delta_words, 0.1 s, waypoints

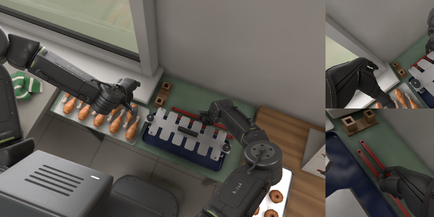R 155 1040 297, -24 78 -57, 5 60 80, 0, tips 27 65 80, 24 92 102, 5 34 54, -9 32 50, -19 32 46. L -117 788 344, 1 100 -1, -36 -1 -93, 61, tips 13 11 103, 13 -89 104, 5 -37 63, -8 -33 55, -18 -33 50. Base. Camera 1839, -2 93 35, 100 2 0

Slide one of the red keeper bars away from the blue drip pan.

R right 10 away 30 tipaway 0t500500500i499500500m500500501r500500500l500500500 L right 0 close 1t500499500i500500500m500500500r500500499l500500499 B500499500
